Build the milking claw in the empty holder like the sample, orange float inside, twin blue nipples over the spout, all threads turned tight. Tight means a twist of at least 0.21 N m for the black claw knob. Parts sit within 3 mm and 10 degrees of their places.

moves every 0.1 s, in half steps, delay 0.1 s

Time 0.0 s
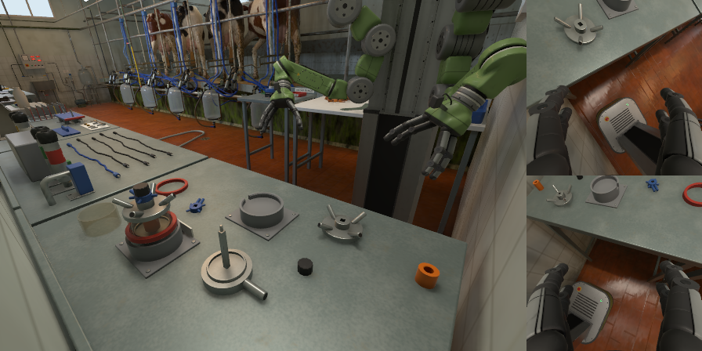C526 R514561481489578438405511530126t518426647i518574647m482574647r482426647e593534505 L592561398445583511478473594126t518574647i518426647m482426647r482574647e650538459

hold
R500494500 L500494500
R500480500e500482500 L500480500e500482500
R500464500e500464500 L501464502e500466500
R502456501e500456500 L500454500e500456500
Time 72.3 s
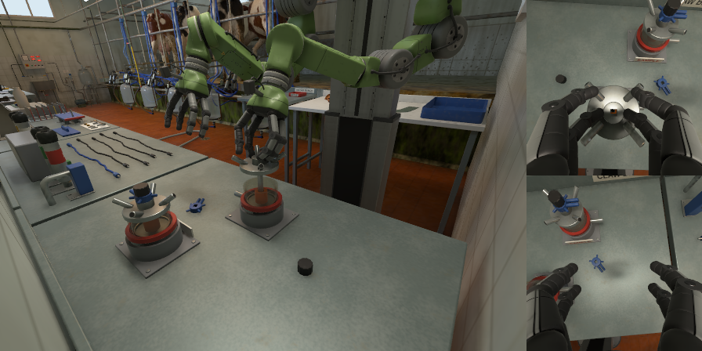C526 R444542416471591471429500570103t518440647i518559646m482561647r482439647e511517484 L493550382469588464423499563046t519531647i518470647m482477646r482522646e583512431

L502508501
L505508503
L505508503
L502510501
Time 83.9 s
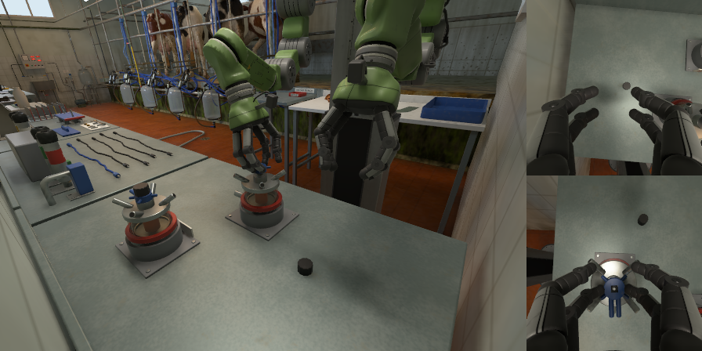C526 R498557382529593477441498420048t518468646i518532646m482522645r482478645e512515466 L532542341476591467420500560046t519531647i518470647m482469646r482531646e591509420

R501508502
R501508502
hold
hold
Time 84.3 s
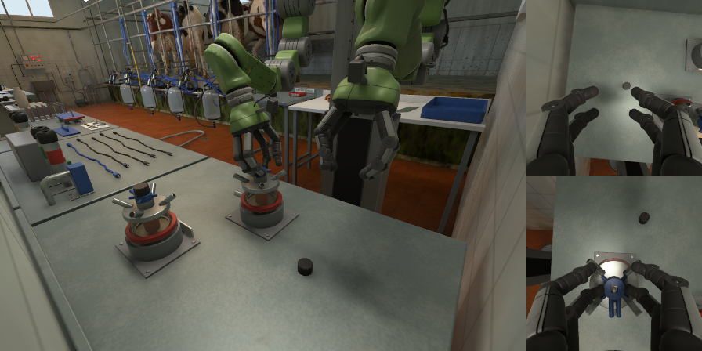C526 R498559382529593477441498420048t518468646i518532646m482522645r482478645e512515466 L532542341476591467420500560046t519531647i518470647m482469646r482531646e591509420

hold
Rm500508500r500493500
Rm500511500r500489500
hold
Rm500510500r500489500
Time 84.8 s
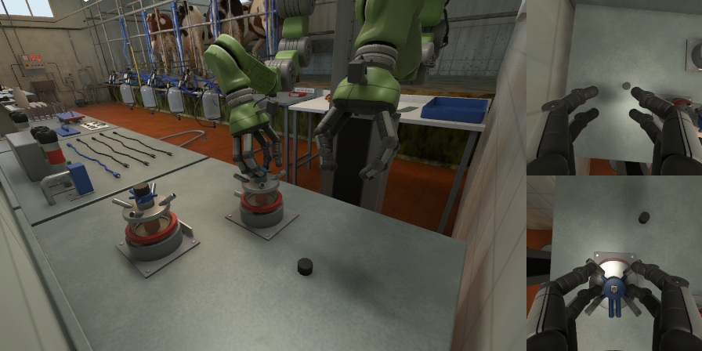C526 R498559382529593477441498420048t518468646i518532646m482532645r482468645e512515466 L532542341476591467420500560046t519531647i518470647m482469646r482531646e591509420

Rm500503501r500496501
Rm500500501r500500501
hold
Rr500502501
hold
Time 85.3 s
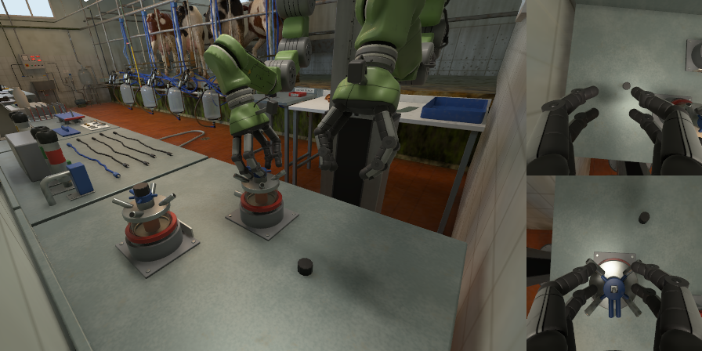C526 R498559382529593477441498420048t518468646i518532646m482533646r482467646e512515466 L532542341476591467420500560046t519531647i518470647m482469646r482531646e591509420

hold
R495476505 L495508504500516492500
R487452512501500504500 L488520503498534484500
R464438527499502513500 L482532503495554476500
R439442542497502519500 L480540503496570470500
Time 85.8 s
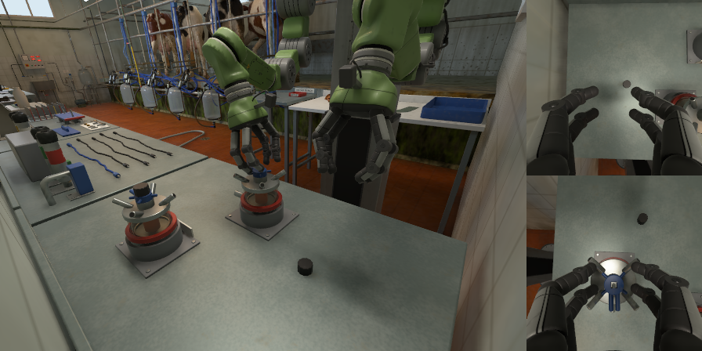C526 R496553383527593477440497420048t518468646i518532646m482533646r482467647e512512467 L531545341478593470431506572046t519531647i518470647m482469646r482531646e589509418

R420454554499504525500 L477544506498580469500
R411470560499504527500 L475548507498582469500
R407480561498504530500 L474550505498584471500
R407486561498504530500 L474550505501586473500
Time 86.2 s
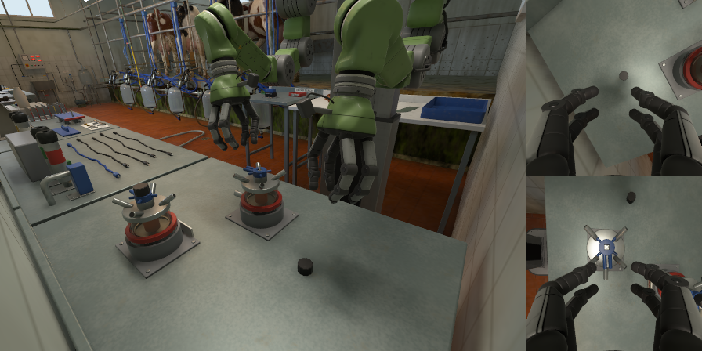C526 R479545394509596474440485422048t518468646i518532646m482533646r482467647e511513473 L526555342485597479484518597046t519531647i518470647m482469646r482531646e583510412

R407492561498504532500 L474550505502588477500
R409494561498504532500 L474550505504588478500
R410494563498504532500 L476552503505588482500
R413494560498504530500 L474552503508588483500
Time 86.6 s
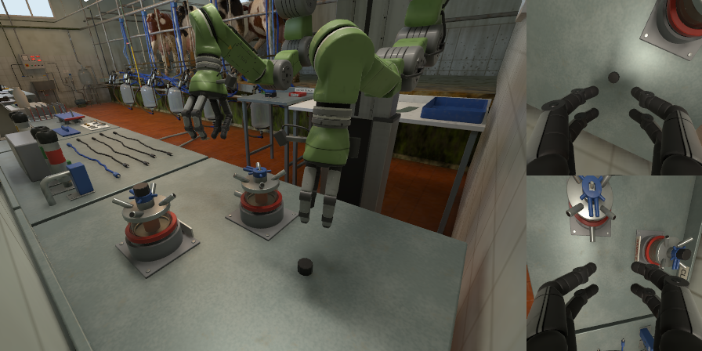C526 R458543406488595472443470424048t518468646i518532646m482533646r482467647e510517479 L520566343492599489547513587046t519531647i518470647m482469646r482531646e576510406

R429496549499504525500 L476554505508586485500
R448496535499502519500 L476554505509580487500
R472498520 L485550504506562492500
L490540503505542496500
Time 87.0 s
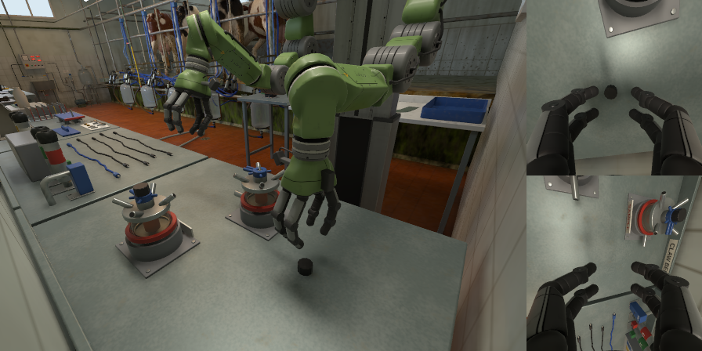C526 R444542416472592471447461425048t518468646i518532646m482533646r482467647e509520483 L515579343500600499591501542046t519531647i518470647m482469646r482531646e568510400

L497524503502522499500
L501506502
hold
hold
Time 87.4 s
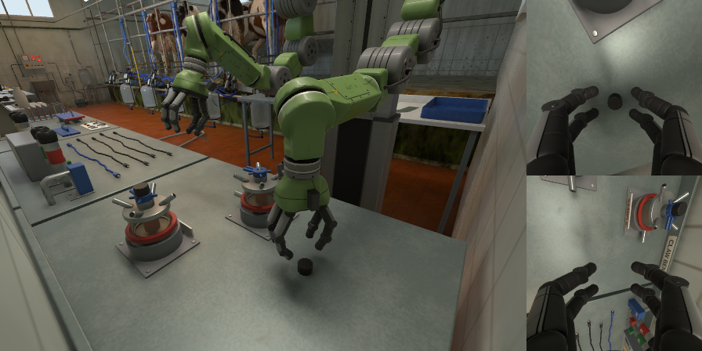C526 R444542416472592471447461425048t518468646i518532646m482533646r482467647e510520483 L514582344500600500594500533046t519531647i518470647m482469646r482531646e567510399

Re503490503 L504514499500498500500e496488493
L503532497
L504540499
L504538501
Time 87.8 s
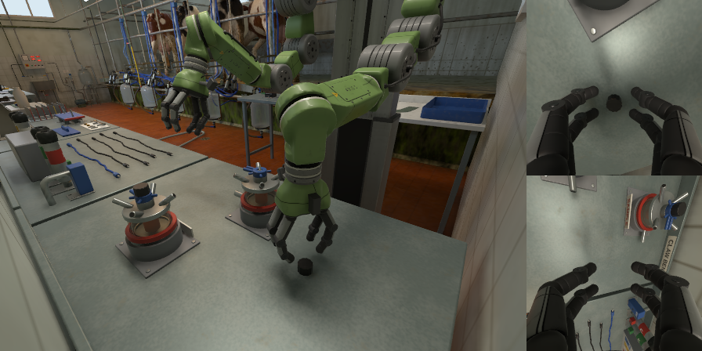C526 R444542416472592471447461425048t518468646i518532646m482533646r482467647e510519483 L514586343500600500594500534046t519531647i518470647m482469646r482531646e566509398

L502522501
L502506501
hold
hold
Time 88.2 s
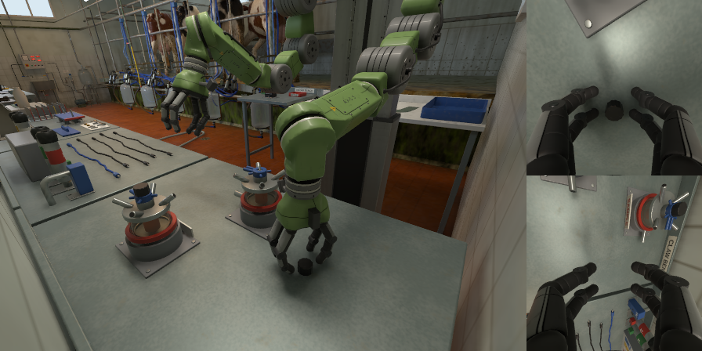C526 R444542416472592471447461425048t518468646i518532646m482533646r482467647e510519483 L515591343500600500594500534046t519531647i518470647m482469646r482531646e566510398

Lm500508500r500491500
Lm500510500r500489500
Lm500516496r500484496
Lm500516495r500484495
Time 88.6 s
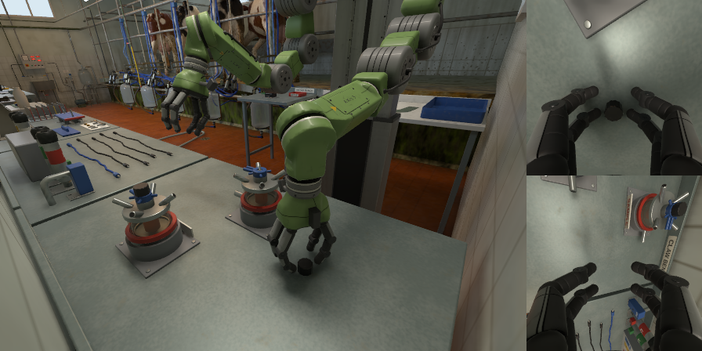C526 R444542416472592471447461425048t518468646i518532646m482533646r482467647e510519483 L515591343500600500594500534046t519531647i518470647m482476646r482523646e566510398

Lm500516495r500484495
Lm500515494r500484494
Lm500515494
hold
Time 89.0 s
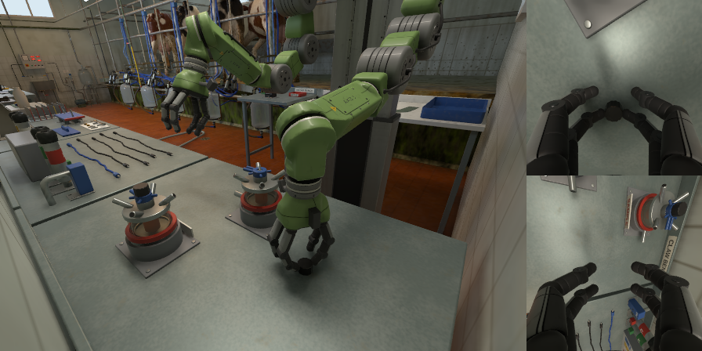C526 R444542416472592471447461425048t518468646i518532646m482533646r482467647e510519483 L515591343500600500594500534046t519531647i518470647m482480645r482520645e566510398

hold
L501474502
L501446504500498500500
L498416509500490500500
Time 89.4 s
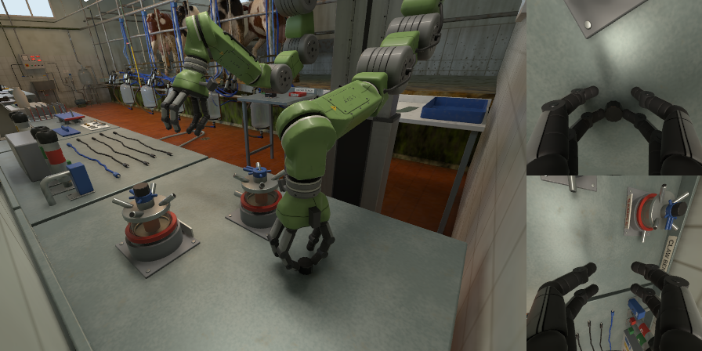C526 R444542416472592472447461425048t518468646i518532646m482533646r482467647e510519483 L514587343500600500594500534046t519531647i518470647m482480645r482520645e567509399

L493398521500478500500
L483390534500458500500
L472398549500440500500
L465416562502424499500
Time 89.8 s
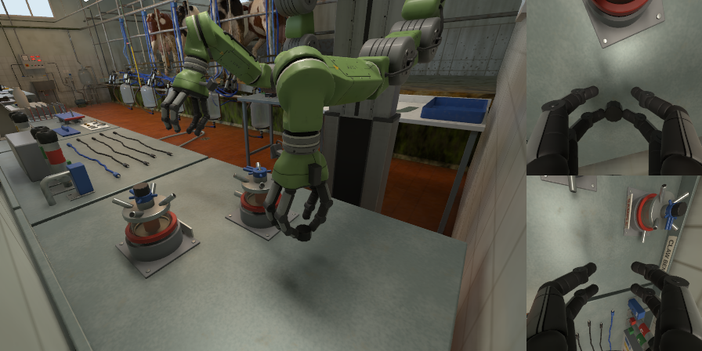C526 R444542416472592472447461425048t518468646i518532646m482533646r482467647e510519483 L512567348499600499584501554046t519531647i518470647m482480645r482520645e567503403

L462434571502414499500e485466527
L460454573502410499500
L460468572502410499500
L460476573502408499500
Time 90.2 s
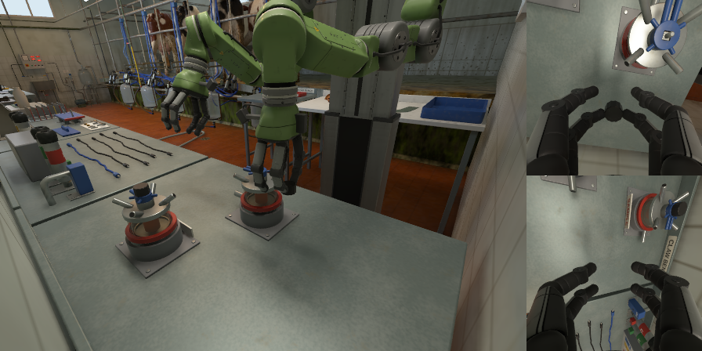C526 R444542416472592472447461425048t518468646i518532646m482533646r482467647e510518483 L502554364500600500531501595046t519531647i518470647m482480645r482520645e565496410

L460478572502410501500
L461484569501412502500
L465490566500418500500e484494523
Re497502497 L475502551500434500500e486508516
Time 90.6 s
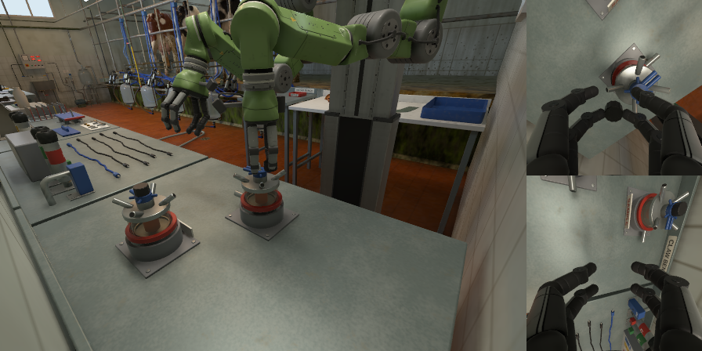C526 R444542416472592471447461425048t518468646i518532646m482533646r482467647e510519483 L495551377500600500476500597046t519531647i518470647m482480645r482520645e562492416

L483512534501456502500
L492510517501478502500
hold
hold
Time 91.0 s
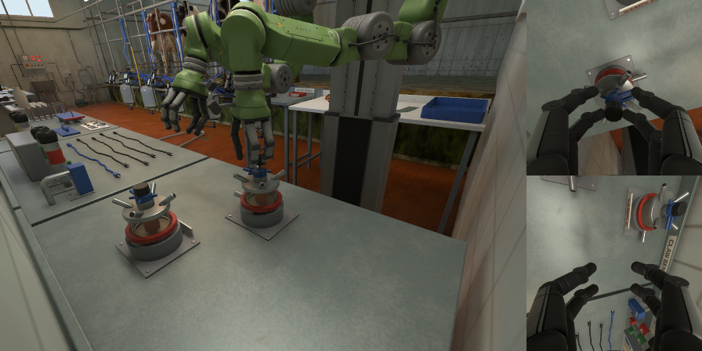C526 R443542416472592471447461425048t518468646i518532646m482533646r482467647e510519483 L491553383499600499450500587046t519531647i518470647m482480645r482520645e561493417

hold
hold
hold
L504500499
hold
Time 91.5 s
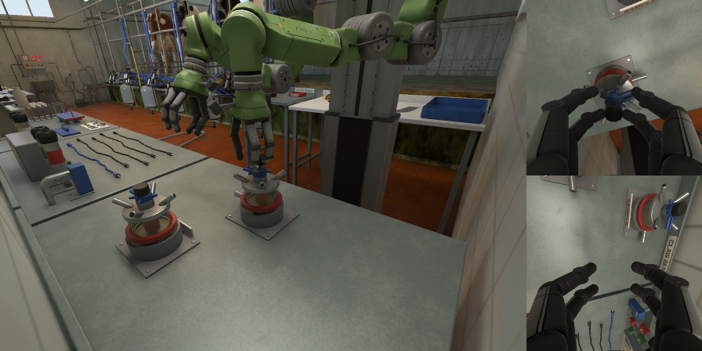C526 R444542416472592471447461425048t518468646i518532646m482533646r482467647e510519483 L491553383499600500450500587046t519531647i518470647m482480645r482520645e561493417

hold
hold
L502500501
L501502504502500499500
L501504504
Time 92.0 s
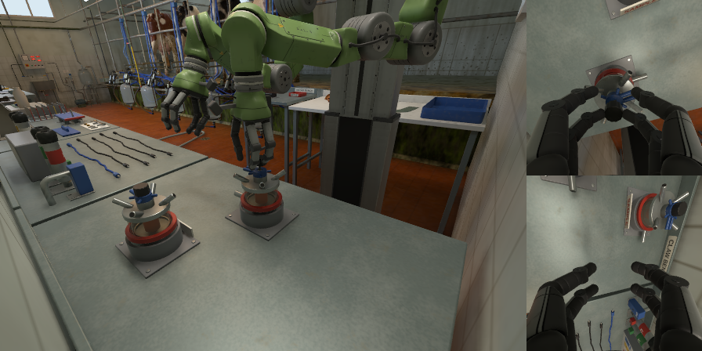C526 R444542416472592471447461425048t518468646i518532646m482533646r482467647e510519483 L491553382499600500451500587046t519531647i518470647m482480645r482520645e561493417

L501504502
L502506499
L502504499
L504506501
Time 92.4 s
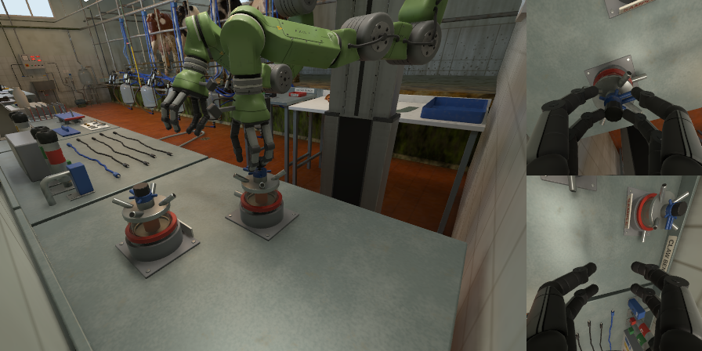C526 R444542416472592471447461425048t518468646i518532646m482533646r482467647e510519483 L491554383500600501451499587046t519531647i518470647m482480645r482520645e561493417

L502506501
L502506501
L502504501
L503504503
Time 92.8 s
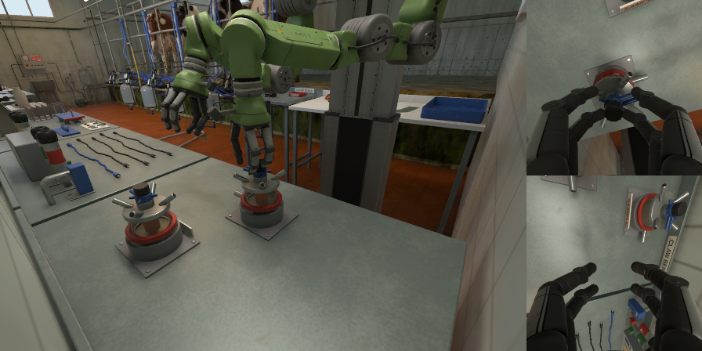C526 R444542416472592471447461425048t518468646i518532646m482533646r482467647e510519483 L491556383500600500451499587046t519531647i518470647m482480645r482520645e561494417

hold
hold
hold
L502502508500544500500
L500502515500590500500
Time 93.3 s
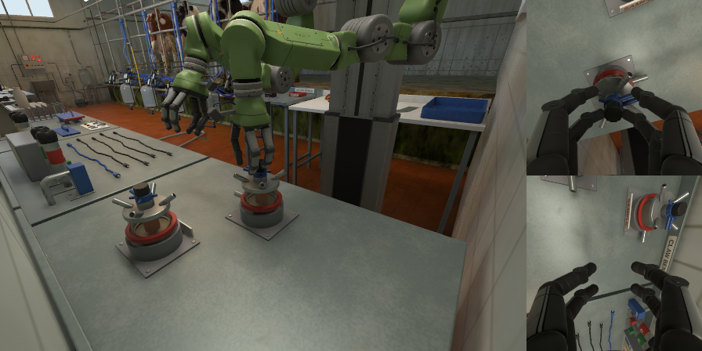C526 R444542416472592471447461425048t518468646i518532646m482533646r482467647e510519483 L491556383500600500460499592046t519531647i518470647m482479644r482519645e561494417

L501502518500614500500
L505502519500616500500
L509502518500616500500
L511502518500616500500
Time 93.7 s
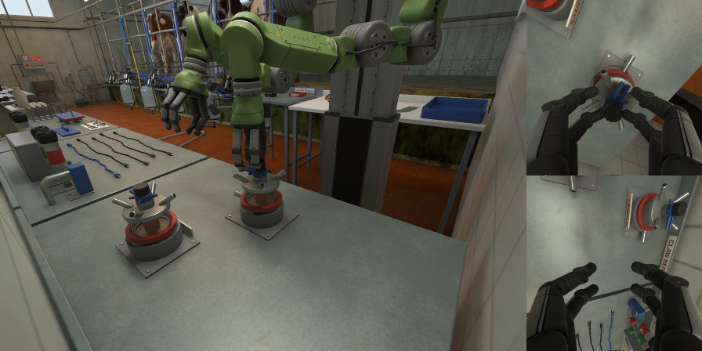C526 R444542416472592471447461425048t518468646i518532646m482533646r482467647e510519483 L491556387500600500539500592046t519531647i518470647m482479644r482519645e561498419

L514502515500616500500
L518502512500616500500
L519502509500616500500
L520502505500616500500
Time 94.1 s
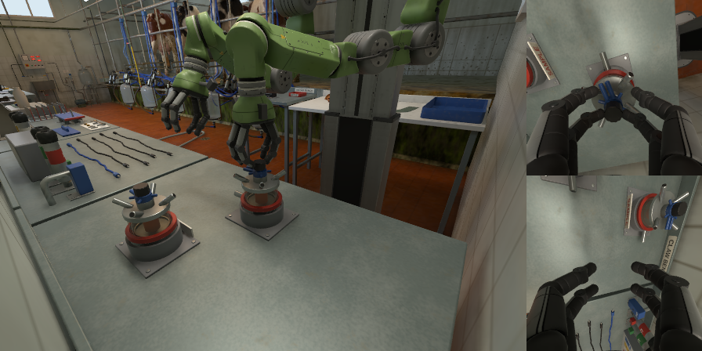C526 R444542416472592471447461425048t518468646i518532646m482533646r482467647e510519483 L494556389500600500594500533046t519531647i518470647m482479644r482519645e564502421

L521502502502616499500
L520502498502616499500
L519502495500616500500
L516502491500616500500
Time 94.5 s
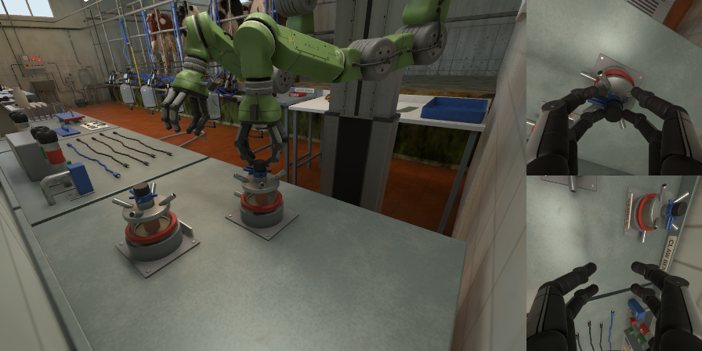C526 R444542416472592471447461425048t518468646i518532646m482533646r482467647e510519483 L498556388499600500583501444046t519531647i518470647m482479644r482519645e567506421

L516502489499616498500
L513500486499616498500
L508500485500616500500
L506500484500616500500
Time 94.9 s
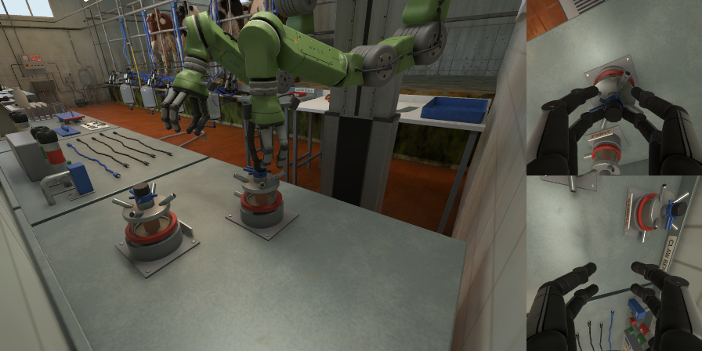C526 R444542416472592471447461425048t518468646i518532646m482533646r482467647e510519483 L499556386500600500525500403046t519531647i518470647m482479644r482519645e567510420

L502500485500616500500
L498500486500614500500
L494502487500614500500
L492500488498614501500
